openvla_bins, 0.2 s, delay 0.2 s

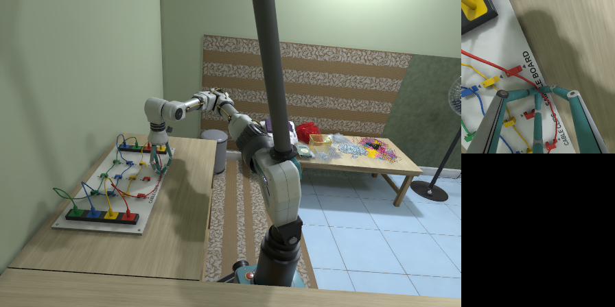R -312 76 1234, -9 87 49, 58 44 -68, 0, tips 0 -4 200, 7 5 201, -5 3 201. Base. Camera 732, 8 -87 -49

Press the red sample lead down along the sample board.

113 126 128 126 151 141 9 128 128 128 128 128 128 128 128 128 128 128 128
